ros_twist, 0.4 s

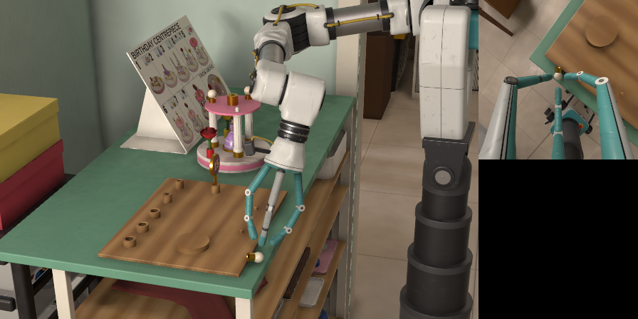R 305 324 50, 17 32 -93, 23 -93 -27, 29, tips 0 -21 199, 18 11 200, -18 11 200. Camera -169 1614 813, 34 -85 -40, -93 -37 -2

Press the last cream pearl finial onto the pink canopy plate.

twist: {linear: {x: 0.012, y: 0.020, z: -0.063}, angular: {x: 0.00, y: 0.00, z: 0.00}}
gripper: {position: 0.027}
thumb: {thumb_x: 0.000, thumb_y: 0.000, thumb_z: 0.000}
index: {index_x: -0.003, index_y: 0.000, index_z: 0.000}
middle: {middle_x: 0.003, middle_y: 0.000, middle_z: 0.000}
